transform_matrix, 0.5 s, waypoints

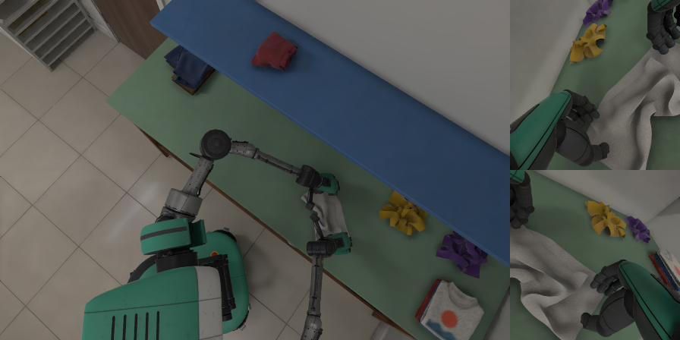R 619 95 34, 0 0 -100, 100 2 0, 42, tips 15 18 124, 21 75 126, 4 76 126, -12 77 122, -28 79 109. L 629 287 32, 0 -1 -100, -98 22 0, 43, tips 15 -18 124, 21 -76 125, 4 -76 126, -13 -76 121, -28 -78 110. Base. Camera 312 106 1219, 5 27 -96, 98 -19 0
right matrix: -0.018 1.000 0.000 0.619 1.000 0.018 -0.005 0.095 -0.005 0.000 -1.000 0.034; gripper: 0.042; thumb: 0.015 0.018 0.124; index: 0.021 0.075 0.126; middle: 0.004 0.076 0.126; ring: -0.012 0.077 0.122; little: -0.028 0.079 0.109
left matrix: -0.219 -0.976 -0.003 0.629 -0.976 0.219 -0.006 0.287 0.007 0.001 -1.000 0.032; gripper: 0.043; thumb: 0.015 -0.018 0.124; index: 0.021 -0.076 0.125; middle: 0.004 -0.076 0.126; ring: -0.013 -0.076 0.121; little: -0.028 -0.078 0.110
base: 0.000 0.000 0.000

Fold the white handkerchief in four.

right matrix: -0.009 1.000 0.001 0.621 1.000 0.009 -0.005 0.093 -0.005 0.001 -1.000 0.018; index: 0.021 0.076 0.125; middle: 0.004 0.076 0.125
left matrix: -0.226 -0.974 0.000 0.630 -0.974 0.226 0.002 0.282 -0.002 0.000 -1.000 0.016; thumb: 0.015 -0.018 0.125; middle: 0.004 -0.076 0.125
